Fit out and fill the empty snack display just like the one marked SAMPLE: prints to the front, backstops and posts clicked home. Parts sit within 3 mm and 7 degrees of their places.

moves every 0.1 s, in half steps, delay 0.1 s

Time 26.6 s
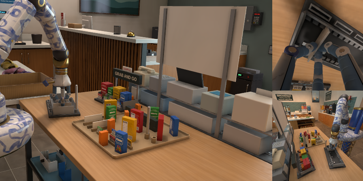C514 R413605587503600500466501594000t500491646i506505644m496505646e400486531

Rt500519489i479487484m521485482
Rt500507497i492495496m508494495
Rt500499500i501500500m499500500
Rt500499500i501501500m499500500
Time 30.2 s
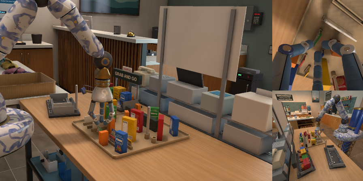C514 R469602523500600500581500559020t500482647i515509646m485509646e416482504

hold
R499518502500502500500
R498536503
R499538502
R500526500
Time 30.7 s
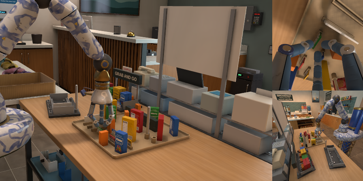C514 R468604524500600500581500558020t500482647i515509646m485509646e418483505

R498512499
hold
hold
hold
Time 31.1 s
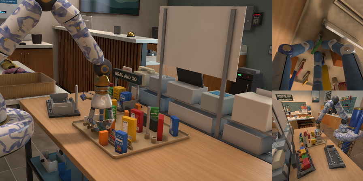C514 R468609524500600500581500558020t500482647i515509646m485509646e419485506

R500500500t500505500i497498501m503497501
hold
Rt500506500i496497500m504497500
Rt500505500i495497500m506497500
Rt500505500i495497500m506497500
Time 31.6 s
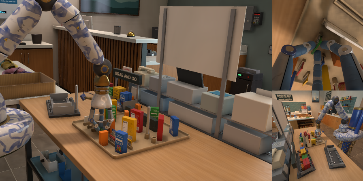C514 R468609524500600500581500558012t500487647i512507647m487507647e419485506

Rt500501500i495497500
Ri494496499m500499499
Rt500507496i493495495m508495495
Rt500518490i482489486m519488486
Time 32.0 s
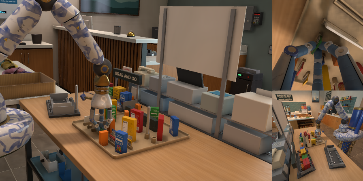C514 R468609524500600500581500558005t500488648i508505648m491506648e419485506

Rt500527484i474484477m529483477
Rt500528482i472482474m529482474
Ri473482475
Rm527481475
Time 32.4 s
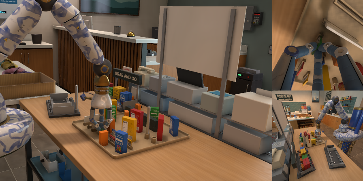C514 R468609524500600500581500558000t500491646i505505646m495505646e419485506

Rt500525483
Ri473481475
R500482500
R499454502
R487426515500502500500
R468408536500504500500
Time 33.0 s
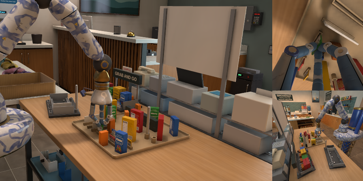C514 R468603524500600500581500558000t500491646i505505646m495505646e417483505

R444418561500506500500
R420452584500508500500
R409482597499510502500i474481475m526480475
R405496599499510502500
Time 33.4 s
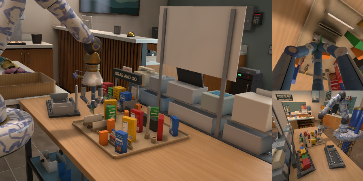C514 R457589536501600500584499555000t500491646i505505646m495505646e403475505

R405498599502508501500
R403500598502508501500
R405500599502510501500
R405502599502510501500
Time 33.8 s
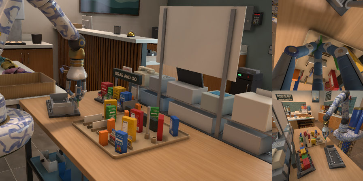C514 R435589559501600500587499548000t500491646i505504646m495504646e395474511

R405502599502510501500t500526482i475480476m526480476
R405504599502508501500
R406506598500508500500
R406510598501510498500
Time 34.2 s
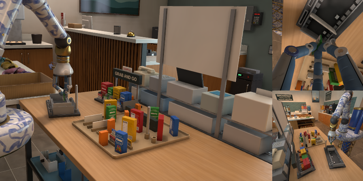C514 R415589580501600500591499542000t500491646i505504646m495504646e390477521

R406518598503510499500t500526483i472482474m529482474
R411528590502508501500
R431540572502506501500
R462548542i472482474
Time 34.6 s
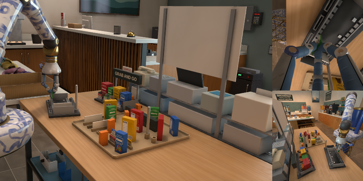C514 R395594600501600500593499536000t500491646i505505646m495505646e383483534

R486540517503502499500
hold
R500504500
hold
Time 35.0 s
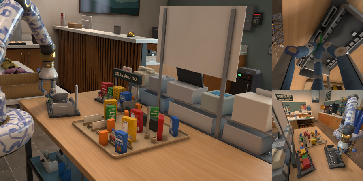C514 R392600604502600500594498535000t500491646i505505646m495505646e382488541

hold
R501502498499500502500
R500506500498500503500
R501510503498500503500
R499510502
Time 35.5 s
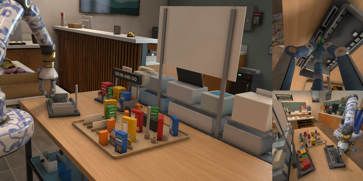C514 R392601604501600500594499535000t500491646i505505646m495505646e382489541

R500510500
R500510500
R500508500
R500506500
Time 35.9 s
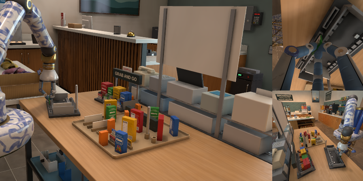C514 R392603604500600499594501535000t500491646i505505646m495505646e383490543

R499504497
R501506498
R500506500
R500508500
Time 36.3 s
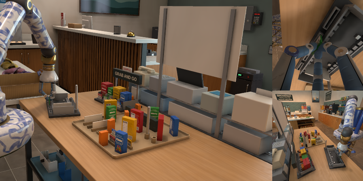C514 R392604604500600499594501535000t500491646i505505646m495505646e383491543

R500506500
hold
R500500500
hold
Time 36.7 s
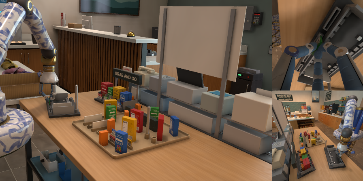C514 R392606604500600499594501535000t500491646i505505646m495505646e383491544

hold
Rt500514493i484490489m516490489
Rt500499500i499500500m501500500
Ri501500500m499500500
Rt500499499i501501499m499501499
Rt500499499i501501499m499501499
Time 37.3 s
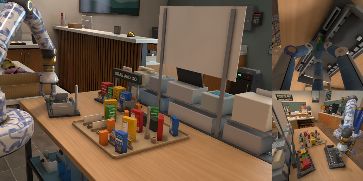C514 R392606604500600499594501535003t500488647i506506647m493506647e383491544

Rt500498499i502501499m498501499
Rt500494499i506502500m494502500
Rt500495500i506502501m494502501
Rt500497501i506502501
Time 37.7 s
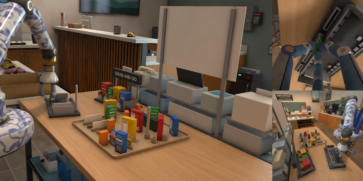C514 R392606604500600499594501535009t500486646i509507645m491507645e383491544

Rm497501501
hold
hold
R506474492m499500500
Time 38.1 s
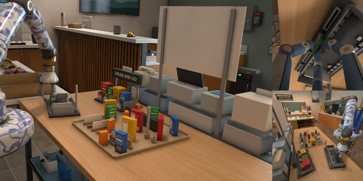C514 R392606604500600499594501535018t500483647i514509646m486509647e383491544

R516450480499498502500
R541446448499496502500
R564458418500494500500
R577472400500494500500
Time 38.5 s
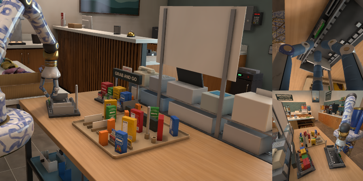C514 R398597597499600499593501537018t500483647i515509646m486509647e384486537

R583480394498492499500
R583488394498492499500
R583492394497492501500
R583494394499492502500
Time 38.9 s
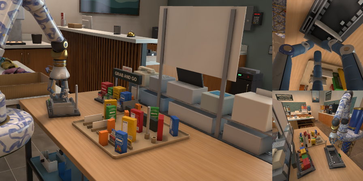C514 R415594575500600500591500542018t500483647i515509646m485509647e389477522

R582496391498492499500
R583498390498492499500
R581500393498494499500
R584500393500494500500
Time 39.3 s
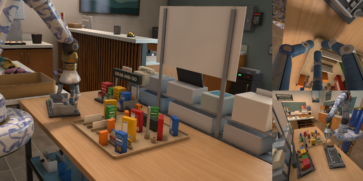C514 R432593552500600500588500547018t500483647i515509646m485509647e393473511

R583500394498492499500
R583500394498492499500
R583502394498492499500
R583502394498492499500
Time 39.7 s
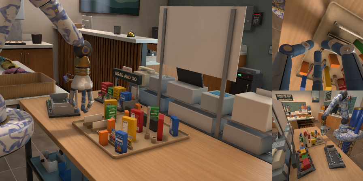C514 R449593529500600500585500552018t500483647i515509646m485509647e399473503

R581502393498492499500
R580504395498492499500
R574506403498494499500
R555514431499496497500
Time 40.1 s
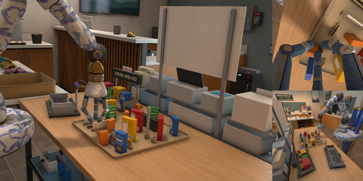C514 R466594507499600500582500557018t500483647i515509646m485509647e408475496

R533518459499496497500
R514514483
R503506495
hold
